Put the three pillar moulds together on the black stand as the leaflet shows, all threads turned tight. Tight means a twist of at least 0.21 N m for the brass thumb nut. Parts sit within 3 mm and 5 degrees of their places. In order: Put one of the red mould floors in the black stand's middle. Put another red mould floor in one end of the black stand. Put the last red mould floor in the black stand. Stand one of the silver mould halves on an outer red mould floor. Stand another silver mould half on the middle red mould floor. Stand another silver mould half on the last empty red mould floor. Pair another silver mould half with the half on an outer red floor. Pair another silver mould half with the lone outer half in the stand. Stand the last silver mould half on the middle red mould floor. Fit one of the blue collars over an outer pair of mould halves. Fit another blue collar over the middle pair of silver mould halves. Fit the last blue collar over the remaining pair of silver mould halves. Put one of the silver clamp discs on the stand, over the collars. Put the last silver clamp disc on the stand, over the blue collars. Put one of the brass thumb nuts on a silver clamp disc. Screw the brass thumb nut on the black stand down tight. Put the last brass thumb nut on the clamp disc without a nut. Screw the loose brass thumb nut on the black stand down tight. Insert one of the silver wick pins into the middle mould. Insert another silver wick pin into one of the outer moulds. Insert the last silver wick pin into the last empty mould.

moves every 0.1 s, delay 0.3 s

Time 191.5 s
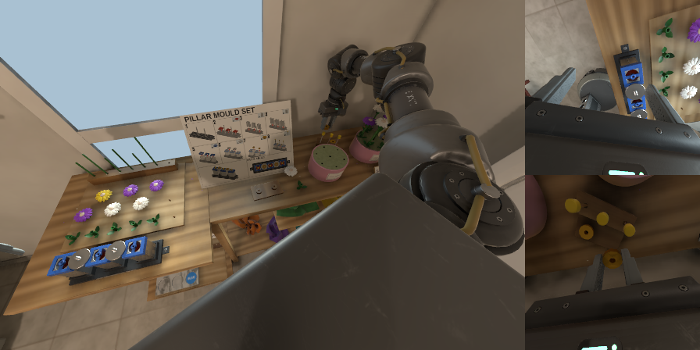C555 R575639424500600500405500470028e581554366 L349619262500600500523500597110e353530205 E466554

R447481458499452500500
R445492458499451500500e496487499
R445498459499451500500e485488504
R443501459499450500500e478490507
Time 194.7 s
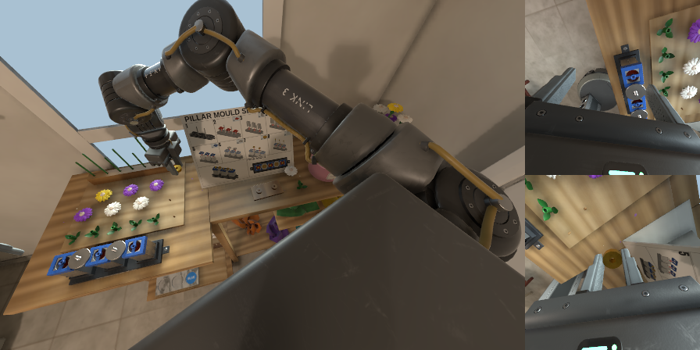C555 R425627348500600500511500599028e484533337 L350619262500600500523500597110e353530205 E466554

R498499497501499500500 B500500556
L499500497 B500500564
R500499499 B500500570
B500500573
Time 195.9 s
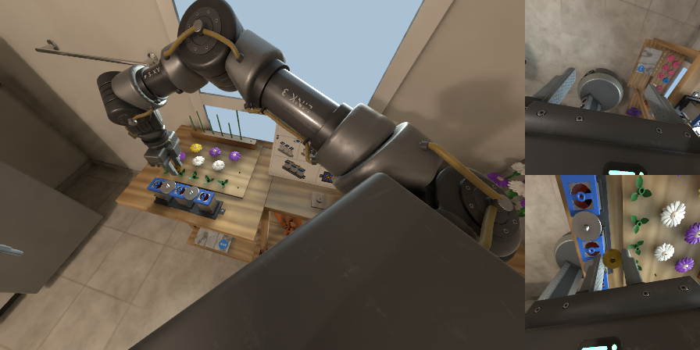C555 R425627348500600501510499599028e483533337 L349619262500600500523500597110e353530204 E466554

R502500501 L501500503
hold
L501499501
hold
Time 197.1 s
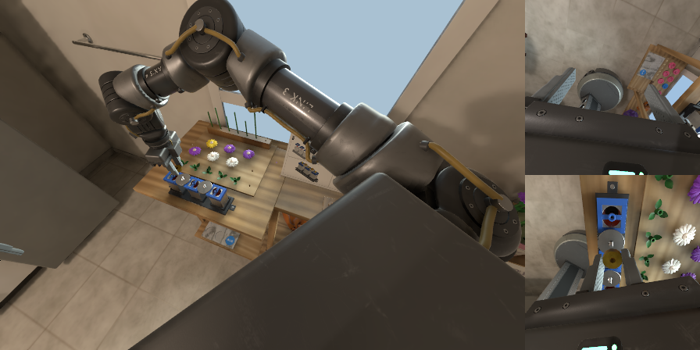C555 R425627348500600501510500599028e484533337 L349619262500600500523500597110e353530205 E466554

R499518497
R500516499
R500509500
hold
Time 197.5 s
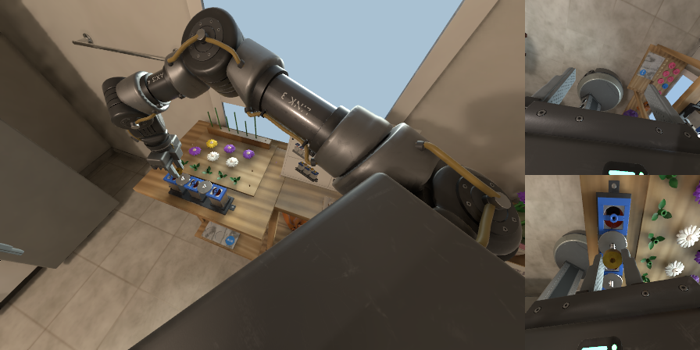C555 R425632347500600500510500599028e483538338 L349619262500600500523500597110e353530205 E466554

R500500499
hold
hold
R500501501
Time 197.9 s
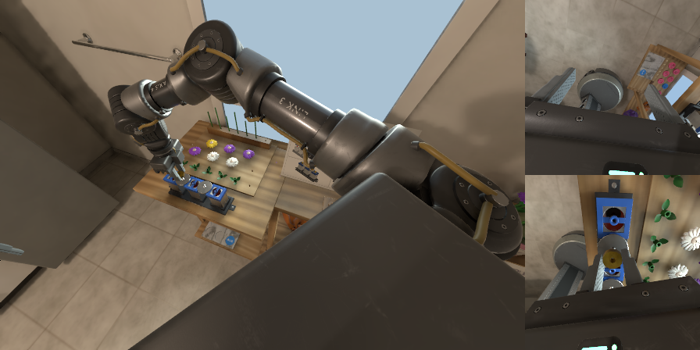C555 R425635347500600501510499599028e482540338 L349619262500600500523500597110e353530205 E466554

R501503502
R501504501
R500505500
R500505500
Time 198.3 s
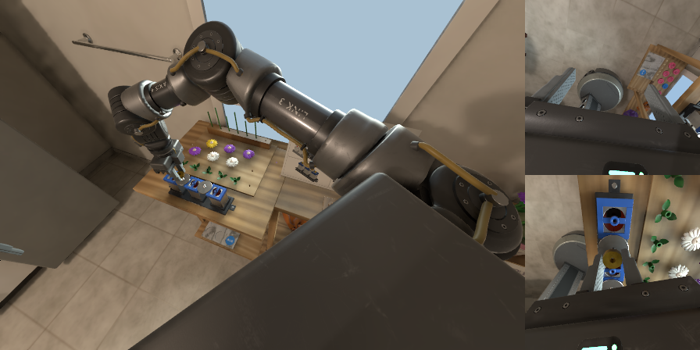C555 R425635347500600500510500599028e482540338 L349619262500600500523500597110e353530205 E466554

R500505500
R500505500
R501504500
hold
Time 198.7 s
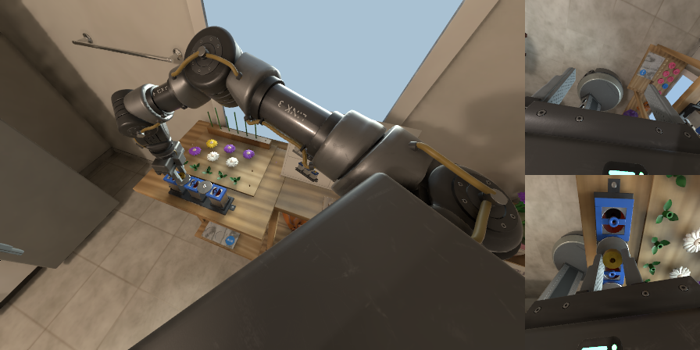C555 R425638347500600501510500599028e482542338 L349619262500600500523500597110e353530205 E466554

hold
R500502500500524500500
R500502500500549500500
R501502500500559500500
R501502500499560500500
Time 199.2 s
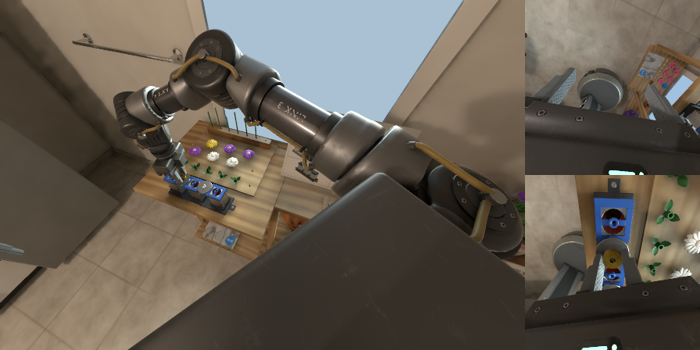C555 R425638347500600500510500599028e482543338 L349619262500600500523500597110e353530205 E466554

R501502499499559500500
R501502499500559500500e500508500
R501502499500560500500e500500501
R501502499500560500500e500501501
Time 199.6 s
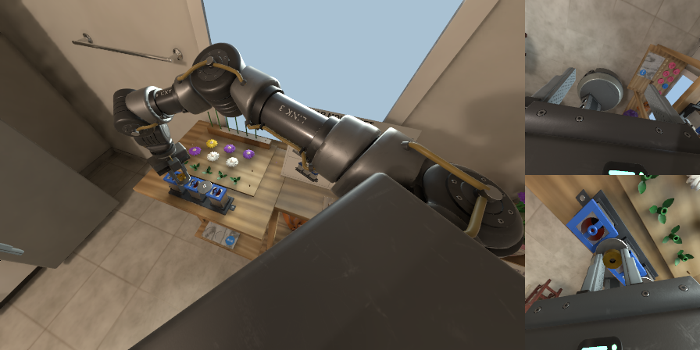C555 R425639347500600501584500554027e483550340 L350619262500600500523500597110e353530205 E466554

R500502499500560500500e499502499
R500502499500560500500e499501499
R500502499500560500500e500502502
R500502499500560500500e500502500
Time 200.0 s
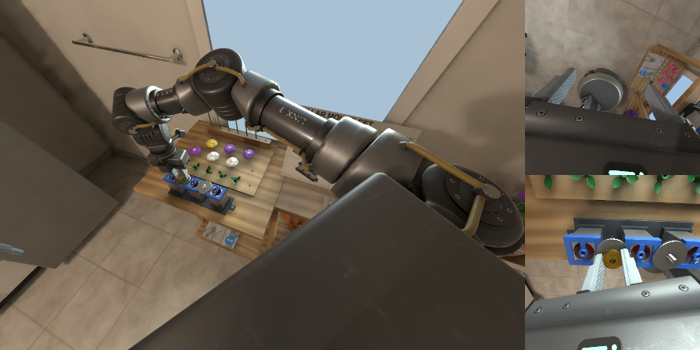C555 R425638348501600500595500469027e482550340 L349619262500600500523500597110e353530205 E466554

R500502499500559500500e501500502
R500502500500559500500e500500501
R500502500500560500500e501503502
R500502500500559500500e501503501
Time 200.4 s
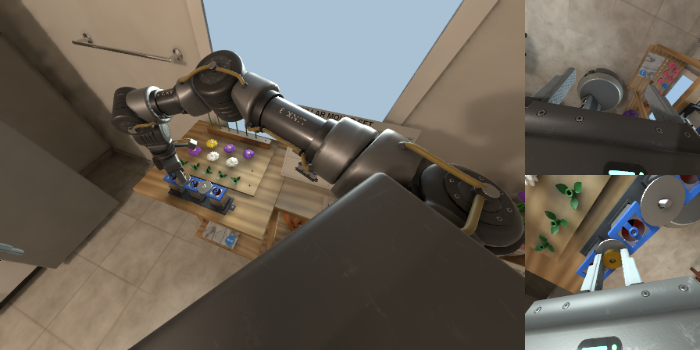C555 R425639347501600500545500411027e482551340 L349619262500600500523500597110e353530205 E466554

R500502500500559500500e501502501
R500502500500555500500
R500502500500534500500
R500502500500513500500
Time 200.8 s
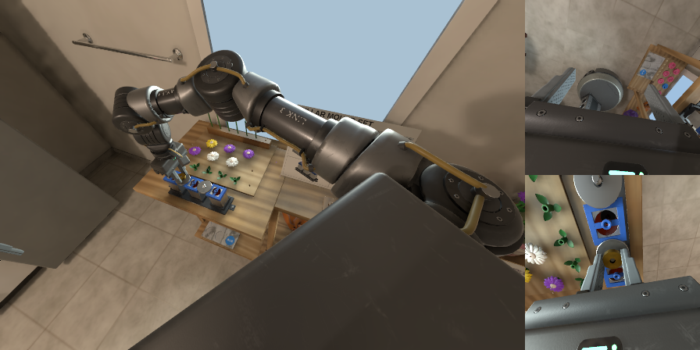C555 R425638347500600500449500414027e483550341 L349618262500600500523500597110e353530205 E466554

hold
hold
R500500500
hold
